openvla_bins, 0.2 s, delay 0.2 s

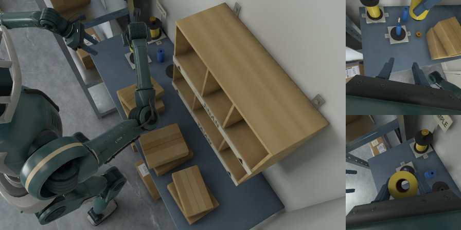R -158 -313 1122, -18 -12 98, 96 -23 14, 58. L -334 -289 1135, 55 31 77, 11 89 -44, 49. Base. Camera 1053, 2 -44 -90

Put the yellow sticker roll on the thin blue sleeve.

126 122 136 128 128 128 110 128 128 128 128 128 128 113 128 128 128
